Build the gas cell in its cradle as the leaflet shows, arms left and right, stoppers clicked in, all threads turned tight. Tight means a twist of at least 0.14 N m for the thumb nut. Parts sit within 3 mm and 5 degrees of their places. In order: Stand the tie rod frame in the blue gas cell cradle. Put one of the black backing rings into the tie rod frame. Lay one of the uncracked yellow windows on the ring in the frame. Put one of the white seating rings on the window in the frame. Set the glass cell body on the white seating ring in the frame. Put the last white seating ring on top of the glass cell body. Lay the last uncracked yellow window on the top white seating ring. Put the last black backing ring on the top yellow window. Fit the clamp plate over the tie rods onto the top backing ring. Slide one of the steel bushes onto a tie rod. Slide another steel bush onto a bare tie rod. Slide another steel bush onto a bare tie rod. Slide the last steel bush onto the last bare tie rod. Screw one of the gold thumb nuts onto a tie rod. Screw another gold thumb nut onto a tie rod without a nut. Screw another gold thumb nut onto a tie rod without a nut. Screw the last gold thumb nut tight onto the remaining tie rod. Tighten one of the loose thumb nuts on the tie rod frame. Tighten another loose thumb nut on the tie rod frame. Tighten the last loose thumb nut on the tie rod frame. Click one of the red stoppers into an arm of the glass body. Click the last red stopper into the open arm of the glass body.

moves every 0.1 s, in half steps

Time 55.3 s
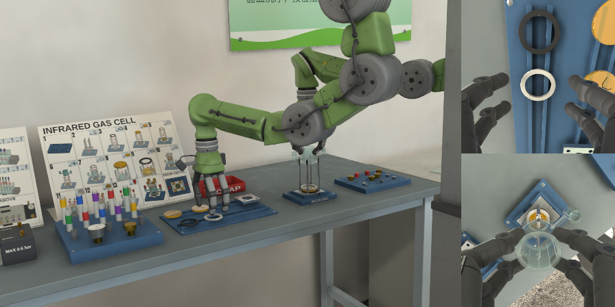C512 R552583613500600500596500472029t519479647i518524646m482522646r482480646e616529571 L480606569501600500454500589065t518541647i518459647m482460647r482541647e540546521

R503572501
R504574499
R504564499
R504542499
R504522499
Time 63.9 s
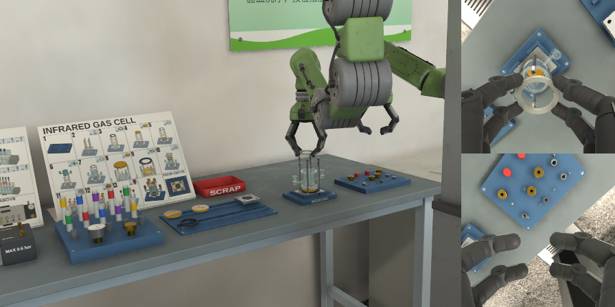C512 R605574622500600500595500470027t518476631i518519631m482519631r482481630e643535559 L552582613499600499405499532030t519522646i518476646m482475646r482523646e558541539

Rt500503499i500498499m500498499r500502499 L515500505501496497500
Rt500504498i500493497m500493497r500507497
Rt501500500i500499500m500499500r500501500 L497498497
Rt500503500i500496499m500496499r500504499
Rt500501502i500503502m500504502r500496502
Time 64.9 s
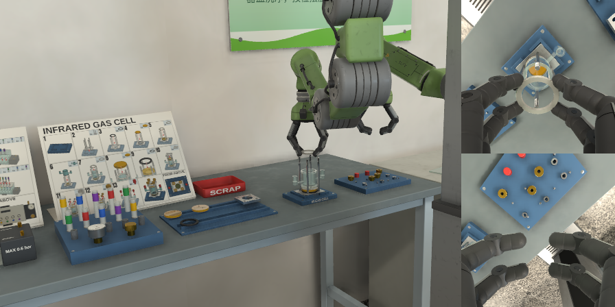C512 R605574622500600500595500470022t519481631i518519631m482519631r482481631e643535559 L552582613500600500405500531030t519522646i518476646m482476646r482523646e558542539

hold
L501502497
L501506497
L501510497
L501514497
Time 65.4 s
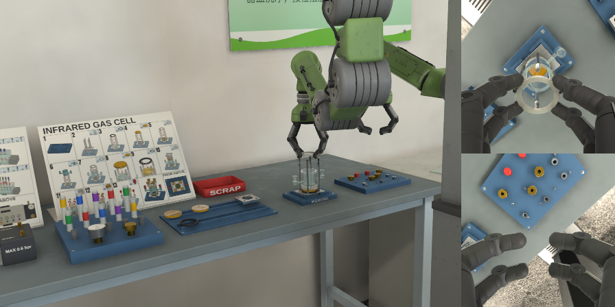C512 R605574622500600500595500470022t519481631i518519631m482519631r482481631e643535559 L552584613500600500405500531030t519522646i518476646m482476646r482523646e558542539

L501518497
L501526497
L501536497503500501500
L501546496
L499540496
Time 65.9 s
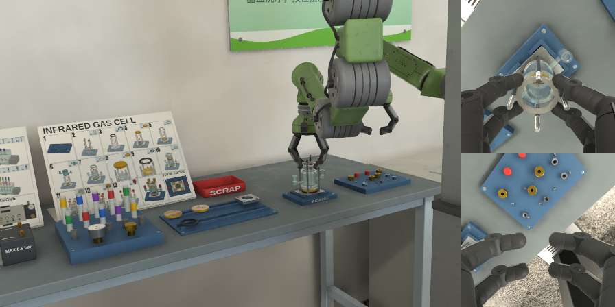C512 R605574622500600500595500470022t519481631i518519631m482519631r482481631e643535559 L552593613500600500405499531030t519522646i518476646m482476646r482523646e559547538

L499526498
L499510498
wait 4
L501500497i501517494m501516495r501484494
Li501517494m501516495r501484494
Li501517494m501516495r501484494
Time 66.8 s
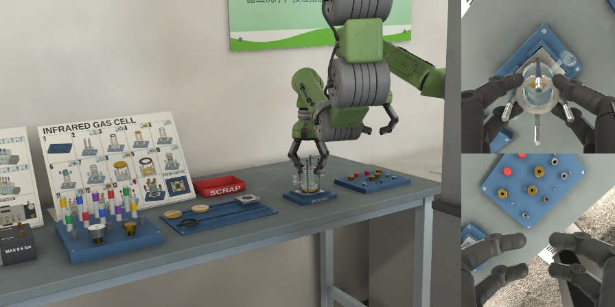C512 R605574622500600500595500470022t519481631i518519631m482519631r482481631e643535559 L552596613500600501405499531030t519522646i518476646m482475646r482523646e559548537

L501498497i501517495m501516495r501484495
Li501517494m501516495r501484495
Lt499491497i501513496m501512496r501488496
Lt500497499i500504499m500504499r500496499
L501500497t500501500i500499500m500499500r500501500
Lt500501500i500499500m500499500r500501500
Lt500502500i500498500m500498500r500501500
L499496498t500502500i500498500m500498500r500502500
L499488498t500506500i500494500m500494500r500505500
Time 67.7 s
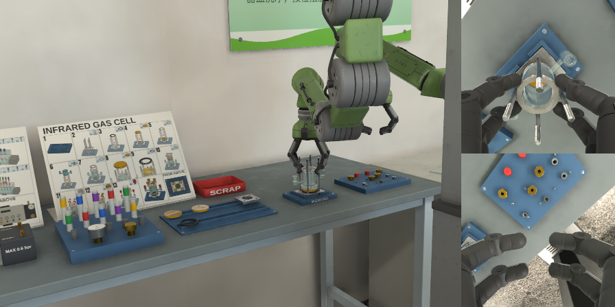C512 R605574622500600500595500470022t519481631i518519631m482519631r482481631e643535559 L552595613500600501405499531037t519526647i518473647m482472646r482527646e559548537

L499464498t500512500i500490500m500489500r500512500
L499438498t500514500i500487500m500487500r500513500
L494422496t500510500m500491500
L482426491498504501500
L451454481498512501500
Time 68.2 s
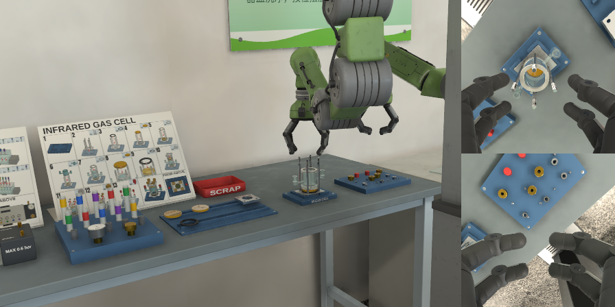C512 R605574622500600500595500470022t519481631i518519631m482519631r482481631e643535559 L550580612499600501406499533065t519541647i518460647m482460646r482540646e558542538

L420486471497518499500
L401506465499520498500
L396510464500522500500
L398516464501522502500
L400520463499522503500
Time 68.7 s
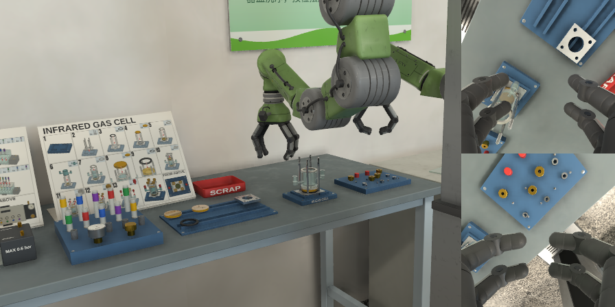C512 R605574622500600500595500470022t519481631i518519631m482519631r482481631e643535559 L525582603500600501413500550065t519541647i518460647m482460646r482540646e551540534

L403526464499522503500
L403530464501522502500
L403532466501522502500
L401532465501522502500
L401532467501522502500
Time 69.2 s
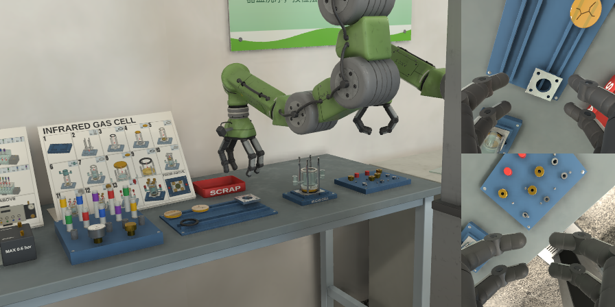C512 R605574622500600500595500470022t519481631i518519631m482519631r482481631e643535559 L499590594501600500425500567065t519541647i518460647m482460646r482540646e543542532

L401530467501522502500
Re499502503 L403530466501522502500e459484504
L403530464501522502500
L403530466501522502500
L403532466501522502500
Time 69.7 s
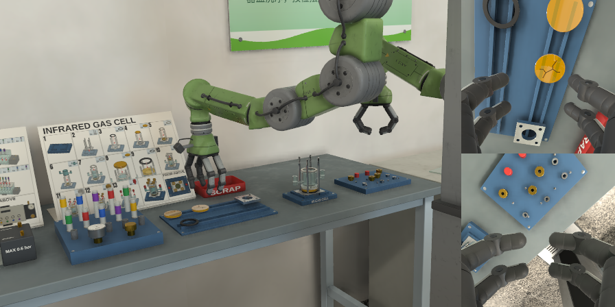C512 R605574622500600500595500470022t519481631i518519631m482519631r482481631e643535559 L473599586501600500440501580065t519541647i518460647m482460646r482540646e531539533

L403530466501522504500
L406530467501520504500
L416526472501518502500
L434518476501516502500
L463508485
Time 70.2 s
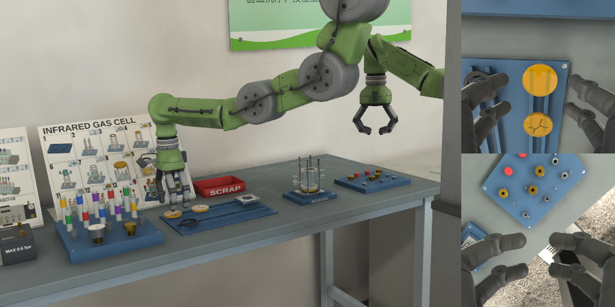C512 R604574622500600500595500470022t519481631i518519631m482519631r482481631e643535559 L452606578501600500454500589065t519541647i518460647m482460646r482540646e516535535

hold
hold
hold
L503498501
L503500501t500497500i500503500m500503500r500497500
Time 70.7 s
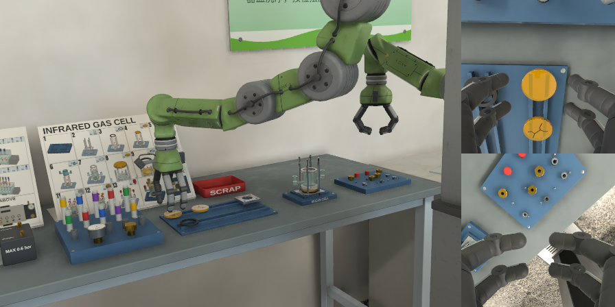C512 R605574622500600500595500470022t519481631i518519631m482519631r482481631e643535559 L452606578500600501454500589065t519541647i518460647m482460646r482540646e515535535

L503512503t500495500i500505500m500505500r500495500
L506526504499500503500t500495500
L505532502t500495500i500505500m500505500r500495500
L506530500t500495500i500505500m500505500r500495500
L504520501t500495500i500505500m500505500r500495500
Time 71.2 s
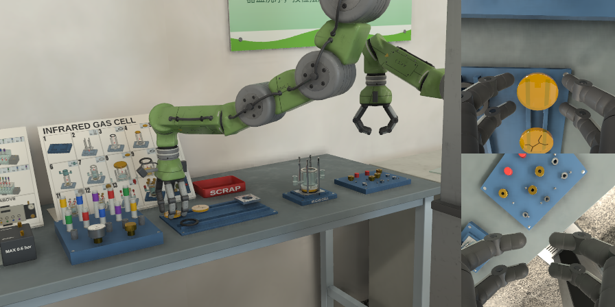C512 R604574622500600500595500470022t519481631i518519631m482519631r482481631e643535559 L452613579500600500454500589051t519533647i518466647m482467646r482533646e515536536

L503510501t500495500i500505500m500505500r500495500
L502502499t500495500i500505500m500505500r500495500
Lt500495500i500505500m500505500r500495500
Lt500495500i500505500m500505500r500495500
Lt500495500i500505500m500505500r500495500
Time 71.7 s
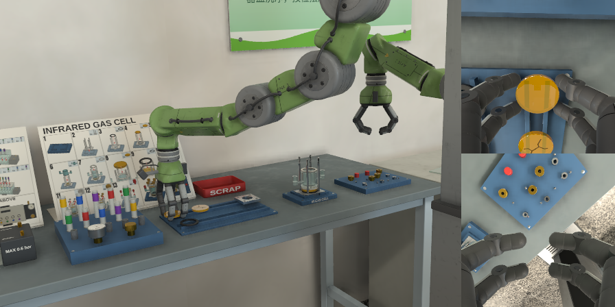C512 R604574622500600500595500470022t519481631i518519631m482519631r482481631e643535559 L452614579499600500454500589037t519526647i518473647m482473646r482526646e515536536

Lt500495500i500505500m500505500r500496500
Lt500499500i500501500m500500501r500495500
Lt500496499i500504499m500504499r500497499
Lt500492497i500511497m500511497r500491497
Lt500488496i500518494m500517494r500485495
Lt500487496i500519494m500518494r500484495
Lt500490497i500515496m500514496r500487497
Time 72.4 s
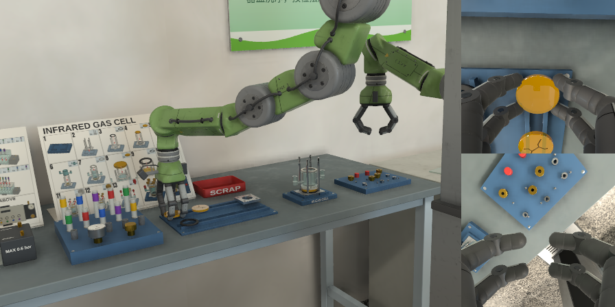C512 R604574622500600500595500470022t519481631i518519631m482519631r482481631e643535559 L452614579499600500454500589032t519523647i518476646m482476646r482523646e515536536

Lt499492497i500511497m500511497r500490497
L504496499
Li500512497
Lm500511497
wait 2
L504482501
